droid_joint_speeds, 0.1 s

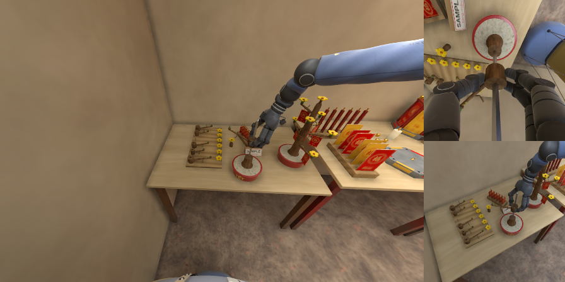R joints 124 46 -128 114 -48 29 -26, 693 -182 248, -8 40 -91, -99 -13 3, 35, tips 0 -29 176, 15 30 178, -15 28 178. Torso joints 557. Base. Head 3 41. Camera 140 -2 720, 75 4 -66, 5 -100 0

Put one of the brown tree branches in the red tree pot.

[-0.45, 0.09, 0.28, -0.04, -0.14, -0.27, -0.16, 0.87, 0.000, 0.000, 0.000, 0.000, 0.000, 0.000, 0.000, 0.000, 0.000, -0.010, 0.000, 0.000, 0.00, 0.00, 0.00]
